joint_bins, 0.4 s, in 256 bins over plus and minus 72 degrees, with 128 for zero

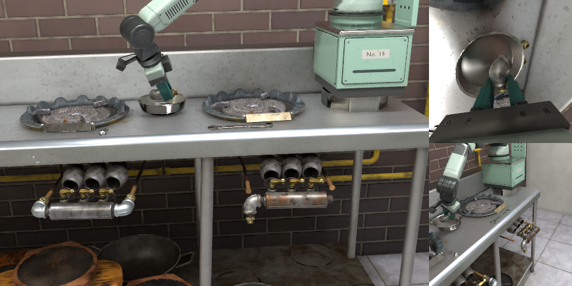R joints -11 80 6 45 -30 82 -157, 572 13 929, -29 -47 -83, 11 -88 46, 31. Camera 513 1416 1256, -5 -94 -33, -100 6 -2

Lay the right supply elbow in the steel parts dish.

128 131 128 126 128 126 129 0
